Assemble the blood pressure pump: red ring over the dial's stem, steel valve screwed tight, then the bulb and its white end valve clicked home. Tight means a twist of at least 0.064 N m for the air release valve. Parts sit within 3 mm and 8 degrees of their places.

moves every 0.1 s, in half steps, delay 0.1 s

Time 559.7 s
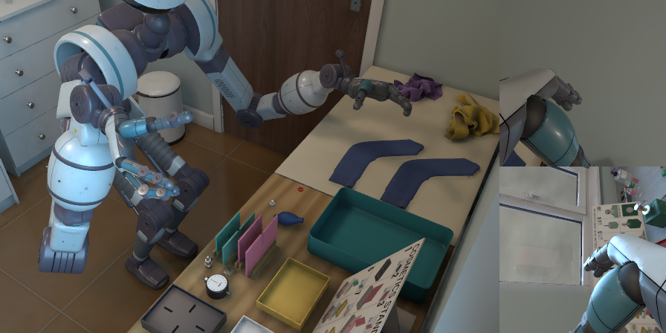C541 R463644421595483475484541410119t521486652i530630654m506630655e377749450 L592701544492495400400501508119t521513652i530370654m506370654e499780654

hold
R500496500e510500502 L500496500
R498488501e530500508 L500486500e501488502
R498476501e545494513 L500474500e502474504
R498464501e548482514 L500464500e502464504
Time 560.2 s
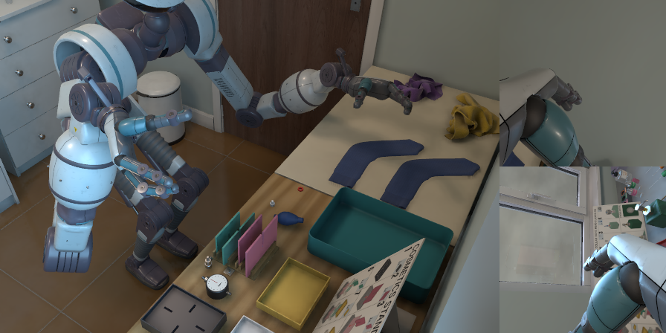C541 R463642421595483475484541410119t521486652i530630654m506630655e379749450 L592699544492494400400501508119t521513652i530370654m506370654e499779654

R500454500e547470512 L498454501e503456503
R498446501e550462508 L498446501e505452502
R500444500e547458507 L500444500499500498500e506452499
R501448502499500498500e539460509 L503448501e504454500
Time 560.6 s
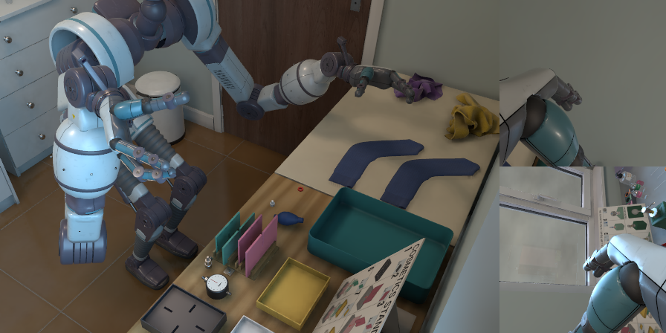C541 R462632421595483475484541410119t521486652i530630654m506630655e390743452 L592688544492494400400501508119t521513652i530370654m506370654e500770654

R500456500e529466511 L500456500e501458502
R500460500e526466510 L500458500e501458502
R500460500e525464511 L500460500e500460500
R500458500e526462510 L500458500e500458500
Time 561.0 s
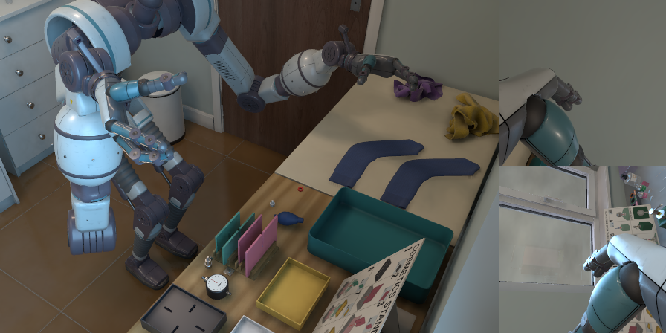C541 R462622421595482475484540410119t521486652i530630654m506630655e397735454 L592679544492494400400502508119t521513652i530370654m506370654e501761654

R500460500e525462511 L500460500e498458501
R500458500e525460511 L500456500e500456500
R500456500e525460513 L500456500e500456500
R500456500e526458514 L500454500e500454500
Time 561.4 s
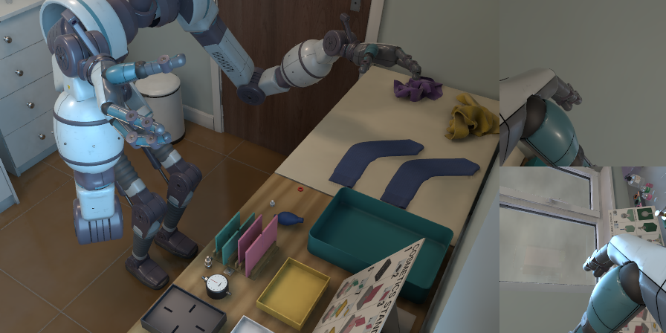C541 R462613421595482475484541410119t521486652i530630654m506630655e402727457 L592670544492494400400502508119t521513652i530370654m506370654e501752654

R500458500e525460517 L500458500e498454501
R500456500e528460518 L500458500e498454501
R500456500e528458518 L500458500e496454502
R500458500e530458522 L500456500e496452502
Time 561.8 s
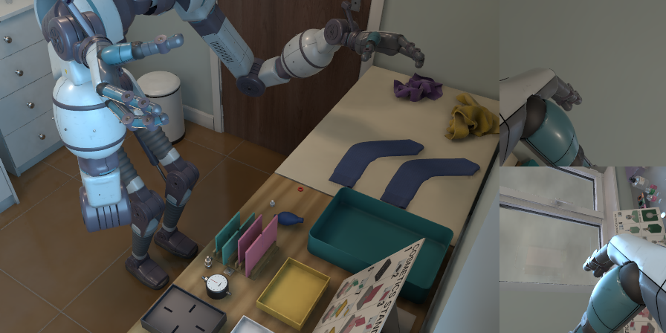C541 R462604421595482475484540410119t521486652i530630654m506630655e407719460 L592660544492494400400502508119t521513652i530370654m506370654e501742654

R500458500e533458525 L500458500e495452502
R502464499e535462533 L500464500e491452504
R504476498e528472542 L500476500e485454507
R504488498501500502500e530482541 L500490500501500502500e485468507
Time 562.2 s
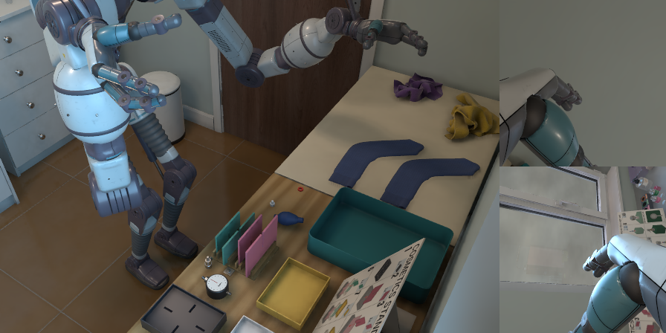C541 R463596421595482476484540410119t521486652i530630654m506630655e414710465 L592652544492494400400502508119t521513652i530370654m506370654e500732654

R502500499e530492528 L500502500
R502504499
L502500499
hold
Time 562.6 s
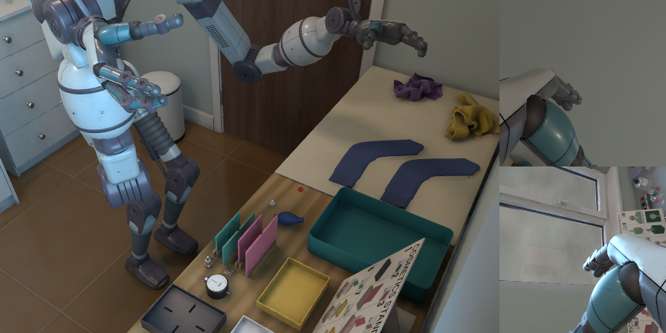C541 R463596421595483476484541410119t521486652i530630654m506630655e419709472 L592653544492494400400501508119t521513652i530370654m506370654e497729656

hold
B500500498
B500500487
B500500470
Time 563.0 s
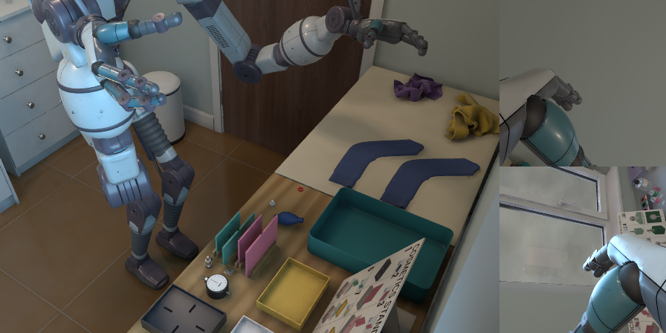C541 R462595421595483475484541410119t521486652i530630654m506630655e419709471 L592652543492494401400501508119t521513652i530370654m506370654e498729655

B500500454
B500500447
B500500451
B500500466
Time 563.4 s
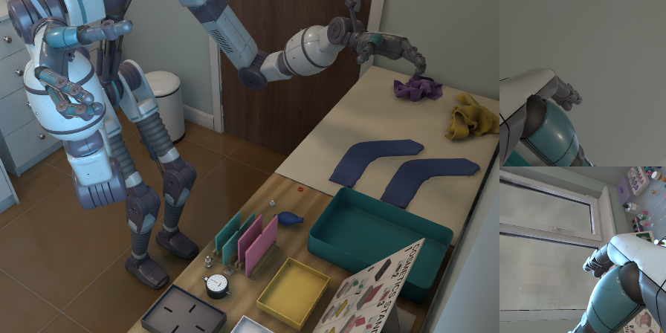C541 R438595413591483463472541413119t521486652i530630654m506630655e404709469 L583652518479494402402501521119t521513652i530370654m506370654e504728643

R503498503 B500501485
hold
hold
hold
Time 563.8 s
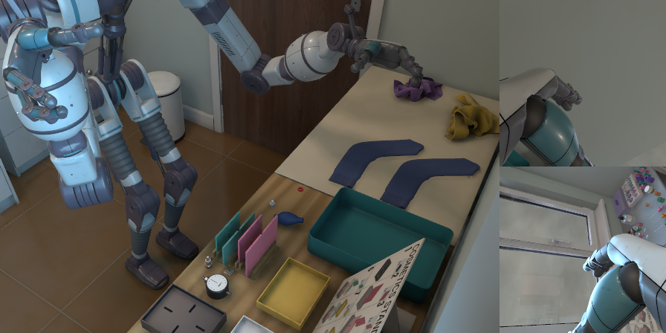C541 R430595412590483459469540414119t521486652i530630654m506630655e396709469 L579652510475494403403501525119t521513652i530370654m506370654e506729636

hold
hold
hold
hold
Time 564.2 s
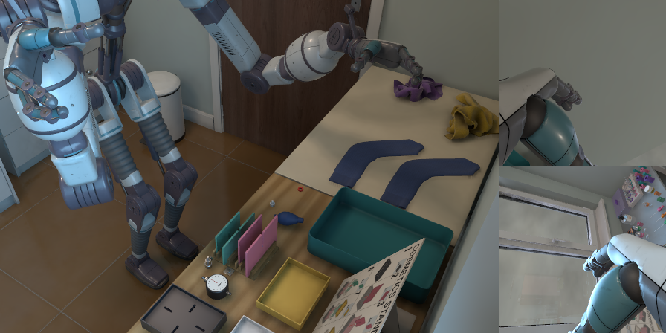C541 R430595412590483459468541414119t521486652i530630654m506630655e396709469 L579652510475494403403501525119t521513652i530370654m506370654e506728637

hold
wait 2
Ri499500500m500498500
Ri497500500m500476498
Ri494500500m500446482
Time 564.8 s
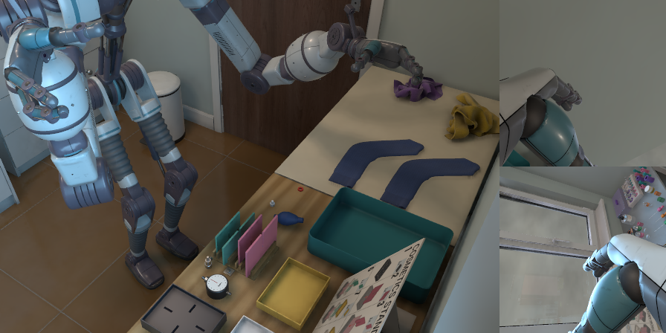C541 R430595412590483459468541414119t521486652i530630654m506630654e396709469 L579652510475494403403501525119t521513652i530370654m506370654e506728637

R500500500i493500499m502434454
Rm503453449 L500500500
Rm502480464
hold
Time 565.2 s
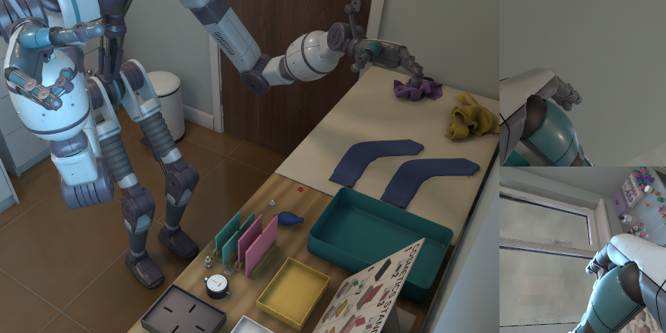C541 R430595412590483459468541414086t521486652i522626654m508559612e396709469 L579652510475494403403501525119t521513652i530370654m506370654e506728637

Rm500498492
Ri499499500m500500494
R498522501493492510500t500503501i499496501 L482512484504508494500t500497501i500503501m500504500
R497558503484480523500t500507501i500494500 L452532458509520485500t500493501i500507501m500507500
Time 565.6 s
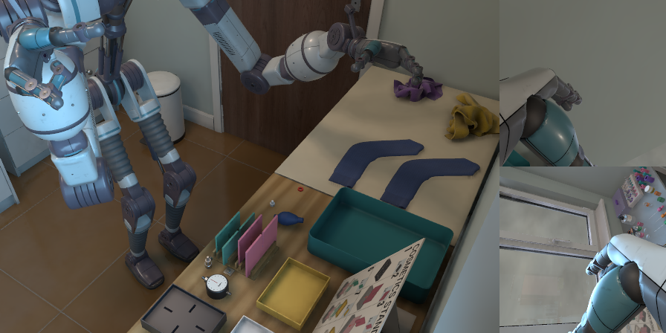C541 R430595412590483459468541414082t521486652i522624654m508554594e396709469 L579652510475494403403501525119t521513652i530370654m506370654e506728637

R494586505476470530500t500510501i500493499 L431544439513526481500t500490501i500510501m500510500
R491592504474466534500t500511500i500492499 L424546433514528478500t500490500i500510500m500511500
R492590506474466534500t500510500i500492499 L426546433516530477500t500490500i500509500m500511500
R496590506474466534500t500510500i500491500 L426550433516532477500t500490500i500510500m500511500
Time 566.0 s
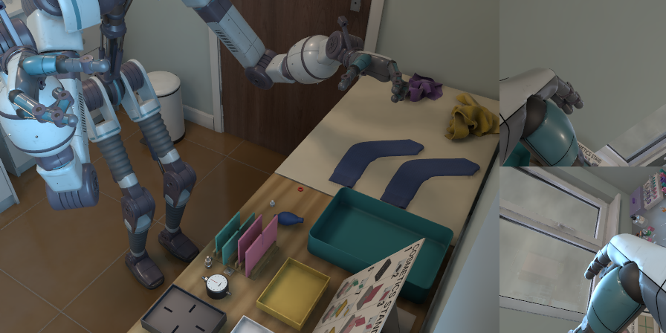C541 R430611414597497477478522405067t522497653i521614655m508554593e380720478 L567661500460506409409510541101t522503653i530382655m506381654e511725640

R499590507474466534500t500510500i500490495 L426548433516532477500t500489500i500510500m500510500
R496590506474466534500t500510499i501490490 L426550433516530477500t500489500i500510500m500510500
R494588507474466534500t500510493i502490485 L426546433514530478500t500496500i500501500m500501500e523484454
R496590506474466534500t502511485i503491486 L423546432514530478500t500484499i500509499m500505499
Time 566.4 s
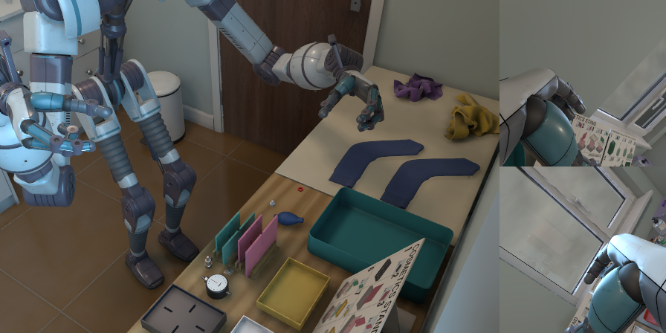C541 R430630416598519499499500400047t522510653i522600649m508554593e360727488 L551672486443524421423518561075t522490653i530394655m506394654e518720637

R499590507474466534500t502510482i502491491 L422546430516530477500t500499500i500502500m500503500
R501590506474466534500t502507487i502491496 L422548430516530477500t500501500i500501500m500501500
R500590509474466534500t500507494i501494499e437490511 L423546432516530477500t500504500i500499500m500502500
R500590509474466534500t500508498i501495500e443488506 L423548432515530476500i500501500
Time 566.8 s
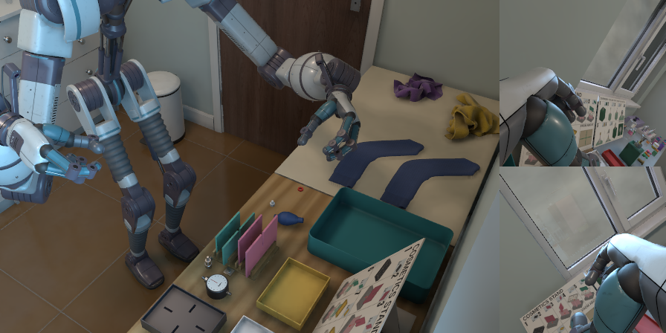C541 R429650418589543515524484404027t524523635i525588635m508554593e344727493 L534682472433541438441522578066t522484653i530398655m506398654e522717625

R502588510474466536500t500501501i500499500e446484502 L422546430515530476500m500502500
R501588508474468536500t501502500i501494498m500500498 L421546428516530477500
R501590508474468534500t500499500i500499500m500500501 L420546429516530477500
R500592511475468533500t500504499m500500501 L420550431516530477500
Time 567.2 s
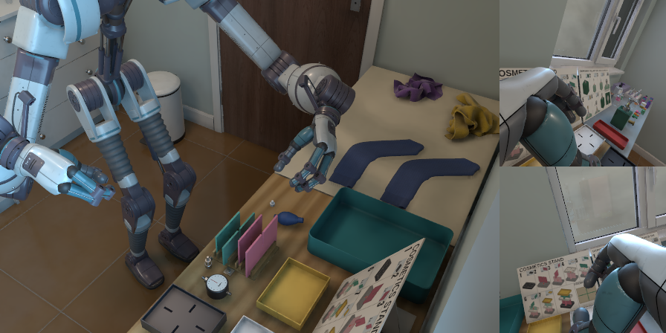C541 R429670421570567523550476417020t524528634i526583635m508554592e332724494 L518693459430558459463520591065t522485653i530399655m506399654e525712609

R503590512476466535500t500505499i500498500m500500501e459478492 L420546431513528476500
R503586512474468536500t500511497i501491497m500500496e465478490 L420546431513528476500
R503588512474468534500t500501500i500501500m501500500 L420550431515528476500
R504590514474468534500t499499501m500500501 L421550432516530477500
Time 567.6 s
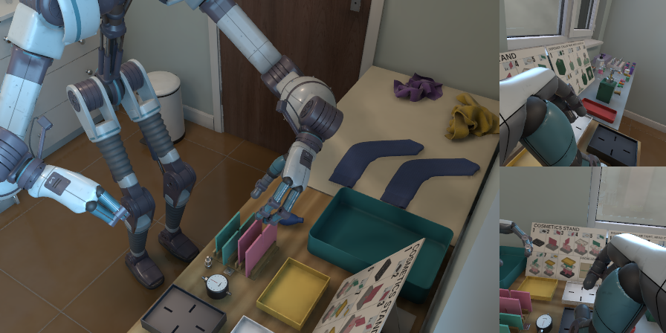C541 R428690423545586522573478436012t524534632i526579634m508554592e324720493 L501704445434573481487514598065t522485653i530399655m506399654e524706589

R504590514475468533500t500497501i499506502 L425554435513530476500
R504590514475468533500 L428566438513528476500
R504590514474468534500e479480488 L444582453515528476500
R505590515474468534500e483482488 L465594472515528476500
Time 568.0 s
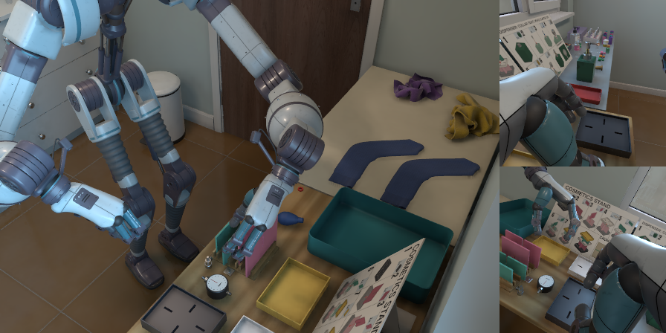C541 R428710425518598512590488459014t524534633i526583635m508554593e317714490 L486717432445584503510504599065t522485653i530399655m506399654e518698567

R504568514480476524500 L486576489510520482500
R501530508 L497536497503510492500
R499504503
R500496500500500500500 L501498502499500498500
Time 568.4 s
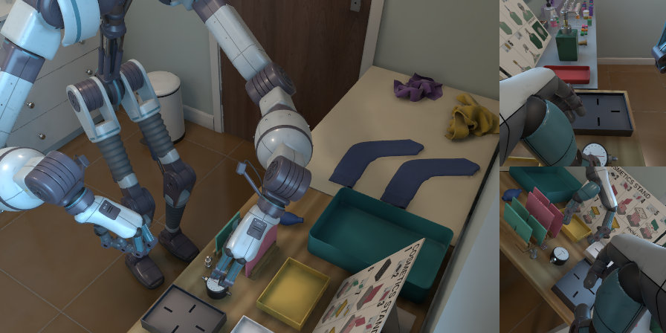C541 R428724427500600500597500475015t524534633i526583635m508554593e314712488 L482732429456588517525494597065t522485653i530399655m506399654e512694557

R500500500
hold
hold
L487528506499500498500
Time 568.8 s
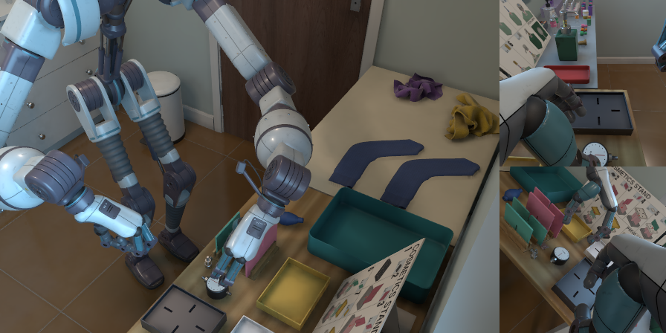C541 R427724427500600500597500475015t524534633i526583635m508554593e314711488 L482732429457589517525494597065t522485653i530399655m506399654e512694557

L474558512497502497500
L475580513
L487576506497502499500
L495568502
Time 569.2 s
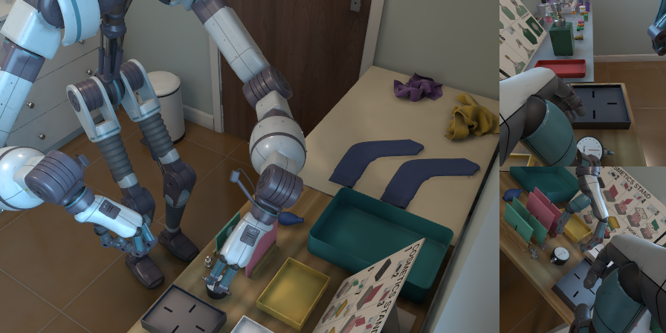C541 R427724427500600500597500475015t524534633i526583635m508554593e314712488 L478742431458590516525495597065t522485653i530399655m506399654e509699559

L498556501
L500544500e492508501
L500538500e494506501
L500536500e493506499
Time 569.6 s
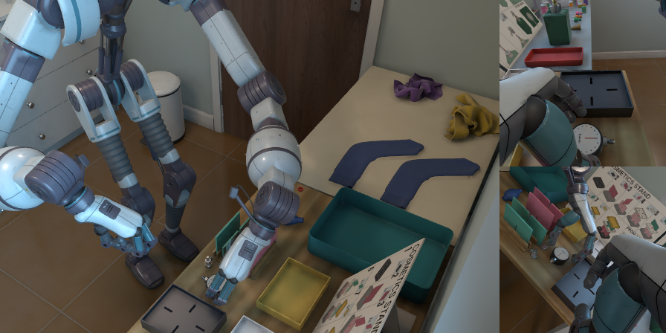C541 R428724427500600500597500475015t524534633i526583635m508554593e314711488 L477754431459590516526495596065t522485653i530399655m506399654e506702559

L498536501
L498524501m500497501
L497512499m500496501
Lm499494502
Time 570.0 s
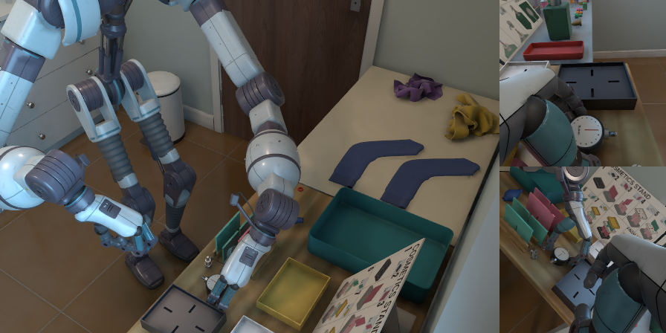C541 R428724428500600500597500475015t524534633i526583635m508554593e314712488 L478760431458590515526496597063t522485653i530399655m506403653e505704560

Lm499493502
L498508501t500498500i500502500m499498502
L498500501t500495500i500505500m499503501
L501492502
L501492502503502501500t500495500i500505500m500504500
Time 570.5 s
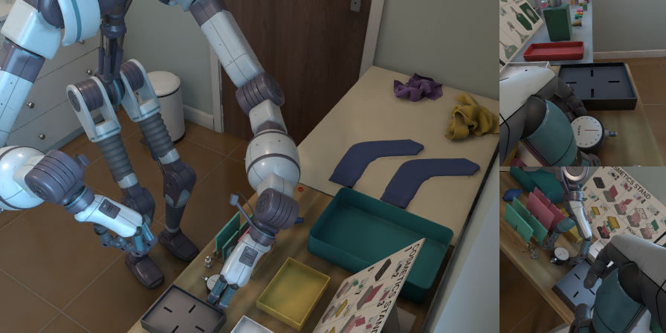C541 R427724427500600500597500475015t524534633i526583635m508554593e314712488 L478759431459590514526496597060t522483653i530401655m506404654e505704560

R500498500 L501490502t500496500i500505500m500505500
L500482500t500496500i500505500m500505500
L499468498t500501500i500500499m500505500
L499458498t501487498i500508498m500503499
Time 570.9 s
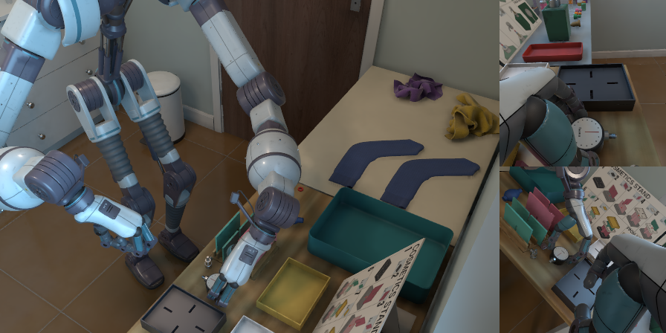C541 R427724427500600500597500475015t524534633i526583635m508554593e314712488 L478757431458590515526496596052t522480653i530406655m505409654e505703560

R504502505 L500452500t502471494i500517496m501506497
R528504533 L502442499t503460489i500525494m501510496
R553508564500498500500 L499432498t503462490
R566510582500496500500e534528511 L499428498t504462490i499527494m500512497
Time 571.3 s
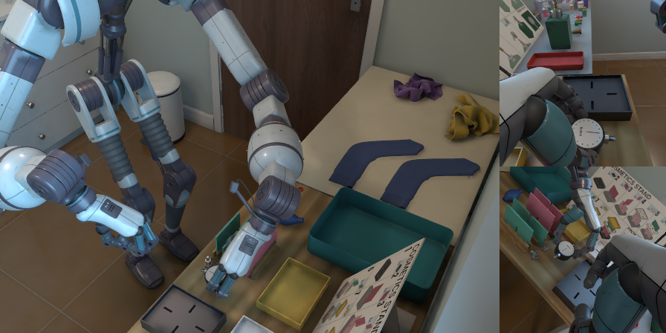C541 R430724430500600500597500475015t524534633i526583635m508554593e315712488 L478747431459590515526496596048t521477653i530407654m506410654e508701560

R566510584500496500500e541532512 L501424497
R566508584500496500500e545532513 L504422500502500505500t504462489i499526494
R566510584500496500500e547530512 L509426505506496513500
R567508581499496498500e550530513 L522432514508494518500
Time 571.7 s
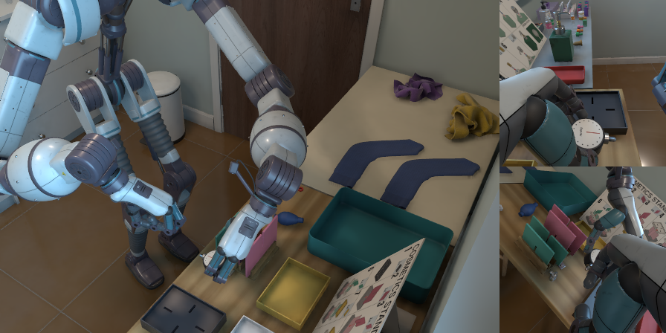C541 R443726447499600500597500478015t524534633i526583635m508554593e323718490 L478732431458589516526495596047t521477653i530408654m505411654e512696559

R567508581502496499500e552532514 L532440523512494521500
R568510583502496499500e558532516 L545454532511494524500
R567510581500496500500e560532517 L551468541511494524500
R566510582500496500500e562532520 L559486548511494524500
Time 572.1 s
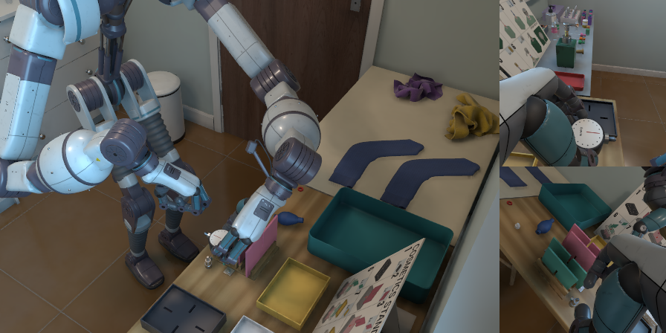C541 R458728464500600500598500480015t524534633i526583635m508554593e334725493 L483718435445581519523493597047t521477653i530407654m505411654e516694561

R567508581 L560494550511494524500
R567508581499496498500 L561506552513492523500
R567510581500496500500 L560510550513492523500e522510538
R566510582502496499500 L560510550511494524500e522508538
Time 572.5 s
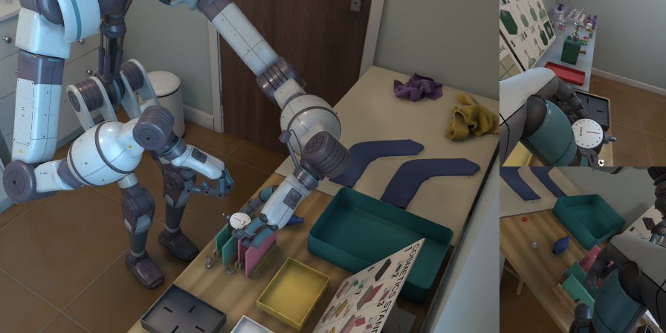C541 R472730482500600500599500483015t524534633i526583635m508554593e348731497 L495716446431569522519489597047t521477653i530407654m505411654e521696569

R567508581502496499500 L561510552511494524500e516508536
R566508582500496500500 L561510552511494524500
R568508583499496498500 L560508550512494521500
R568512583499496498500 L558510551512494521500
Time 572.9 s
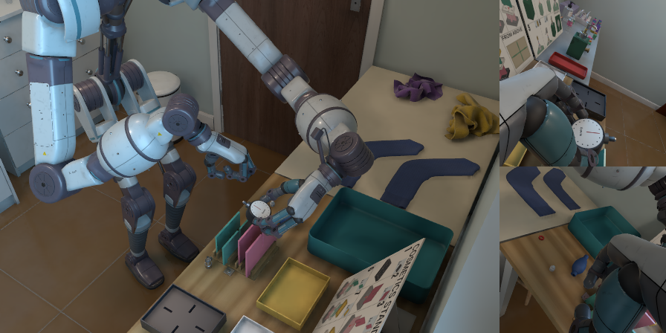C541 R486732499499600500599501486015t524534633i526583635m508554593e363736503 L507718457420555523517484597047t521477653i530407654m505411654e524698577

R568510579500496500500 L558510551511492524500
R572514573500496500500e572514542 L561510552511492524500
R579518568501496497500e567502518 L561512552511494524500
R587526553501496497500e562486481 L559512552512494521500
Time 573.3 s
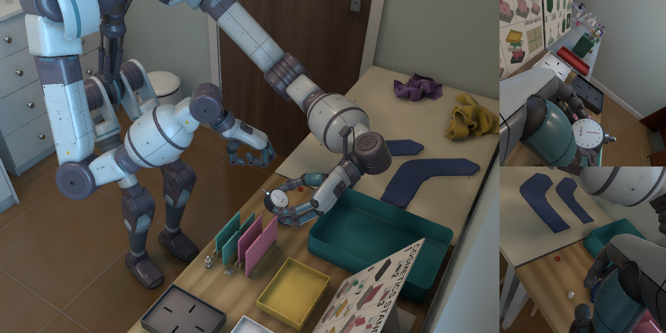C541 R500735516499600500599501489015t524534633i526583635m508554593e378739511 L519719467411539522514480597047t521477653i530407654m505411654e526700584

R591532531e561470451 L558510551512494521500
R595542512502496499500e561462440 L557510549511494524500
R589544497501496497500e555464447 L554512548510494522500
R556528492e531480471 L534508531506496513500
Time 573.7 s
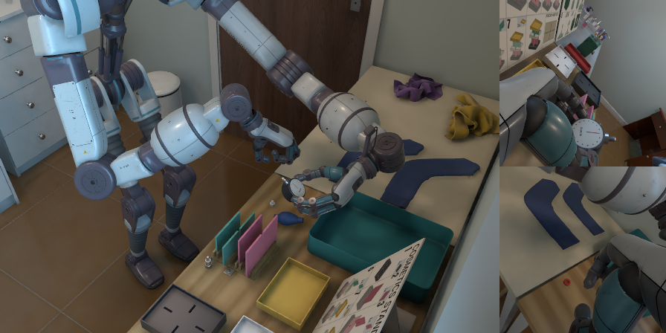C541 R519741524499600500600501491015t524534633i526583635m508554593e392734504 L531720478405522520514474596047t521477653i530407654m505411654e529701589

R520510495
R499500498501500497500 L498496501
Lt505462489
R502506499 L499500498501500502500
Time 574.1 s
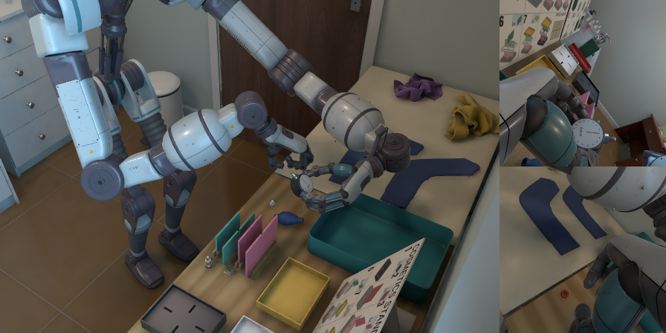C541 R526745523500600500600500492015t524534633i526583635m508554593e396731500 L535721482403516518513473595047t521477653i530407654m505411654e529701591

R521534502 L502498499500498504500
R537562505 L503496501501494508500
R540572506 L503496503500492511500
R536566506 L503496503500492511500
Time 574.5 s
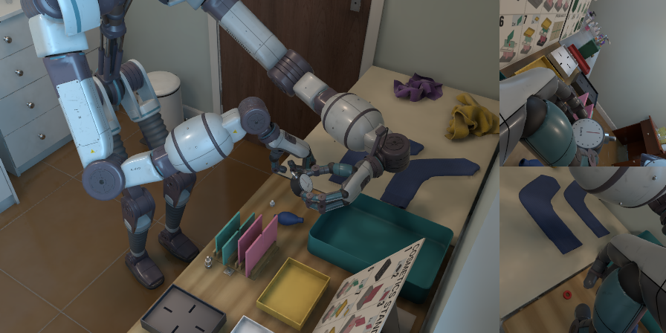C541 R530751523500600500600500492015t524534633i526583635m508554593e398732502 L536720482402514517512473595047t522477653i530407654m505411654e529702591

R526550504 L501494502500494511500
R516536502 L501492502500494511500
R509526500 L501494502499492512500
R505522502 L503496501500492511500
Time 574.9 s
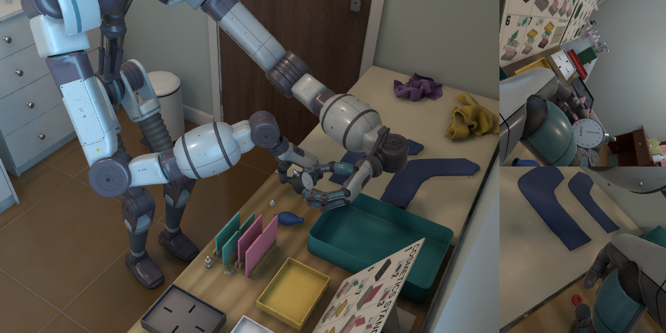C541 R536763524500600500600500492015t524534633i526583635m508554593e400733506 L536719482401506512510474596047t522477653i530407654m505411654e528704593

R503520501
R502518499 L500498500499498503500
R500512500
hold
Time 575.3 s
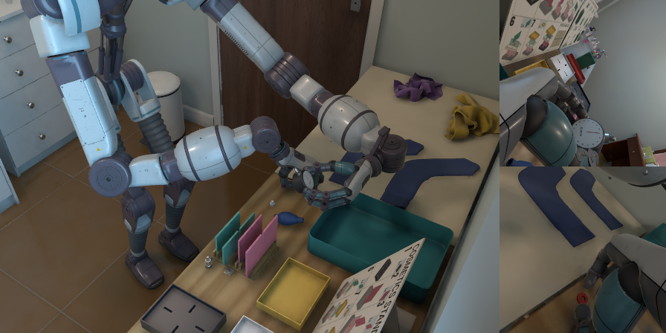C541 R537767524500600500600500492015t524534633i526583635m508554593e399733507 L536718482400501508507474596047t522477653i530407654m505411654e527706595

hold
R500500500
hold
R500504500
R500508500
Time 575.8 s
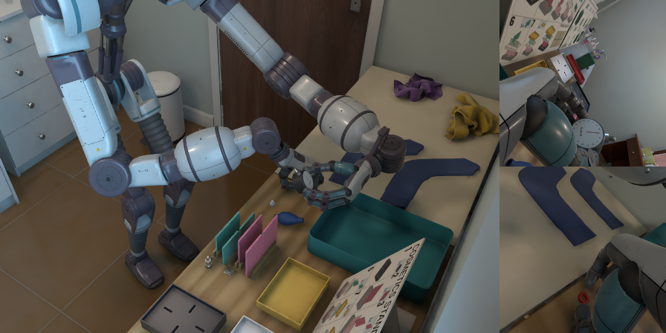C541 R537767524500600500600500492015t524534633i526583635m508554593e399733507 L536718482400501508507474596047t522477653i530407654m505411654e526706595

R500508500
hold
hold
Rt500503501i500497501
Rt500505501i501496501
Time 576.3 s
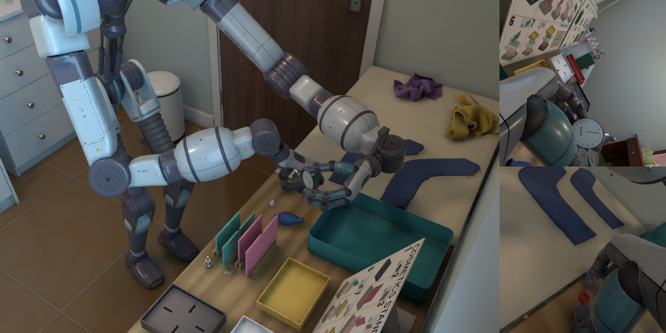C541 R537768524500600500600500492014t524534633i526582635m508554593e399734507 L536718482400501508507474596047t522477653i530407654m505411654e526706595

Rt500504500
Rt500503500i501495501
Ri500496501
Ri500495501
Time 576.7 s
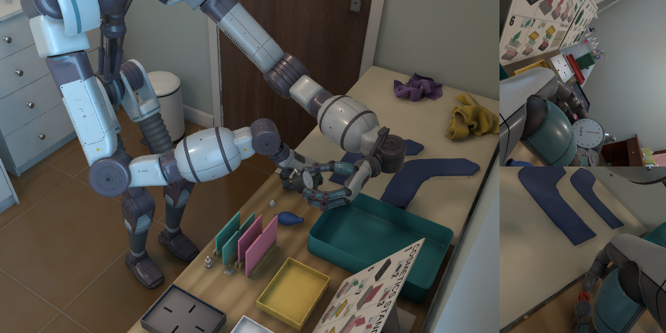C541 R537768524501600500600499492007t525538634i527577635m508554593e399734507 L536718482400501508507474596047t522477653i530407654m505411654e526706595

Rt500502499i500495500
Rt499503499i500495500
Rt499504500i500495500
Rt500501499i500499499
